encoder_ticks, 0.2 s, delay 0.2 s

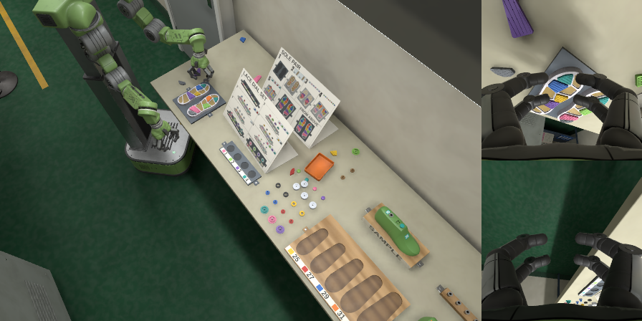R joints 41 -38 72 73 42 -118 -61, 370 -434 68, 17 -10 -98, 49 87 0, 37, tips 18 -27 131, 18 26 131, -18 26 131, -18 -26 131. L joints -23 -10 45 78 138 140 -37, 437 -5 63, -3 -20 -98, 98 -17 1, 36, tips 18 26 130, 18 -26 130, -18 -26 130, -18 26 130. Torso joints 774. Base. Camera 996 -1274 1593, -15 46 -88, 98 17 -8
2513,1618,2866,2880,2527,705,1352,37,18,-27,131,18,26,131,-18,26,131,-18,-26,131,1790,1936,2554,2931,3623,3638,1628,36,18,26,130,18,-26,130,-18,-26,130,-18,26,130,774,0,0,2048

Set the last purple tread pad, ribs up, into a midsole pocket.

2511,1620,2865,2878,2524,707,1352,37,18,-27,131,18,26,131,-18,26,130,-18,-26,130,1888,1755,2577,3088,3618,3644,1630,37,18,26,131,18,-26,130,-18,-25,130,-18,26,130,775,0,0,2048
